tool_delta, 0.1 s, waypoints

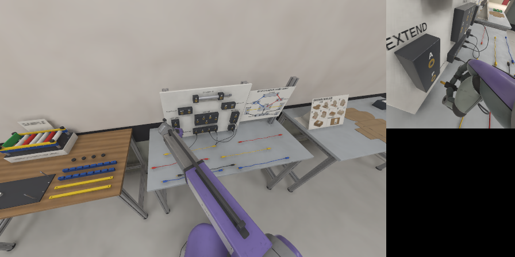R -132 769 723, -24 88 41, 95 13 28, 0, tips 18 36 104, 19 59 104, 7 33 72, -8 29 65, -17 31 58. Base. Camera 920, 0 70 72, 100 0 0

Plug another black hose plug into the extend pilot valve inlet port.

R513501506500500497501t501502499i501495498m500500500r500500498l500500501 B500500500
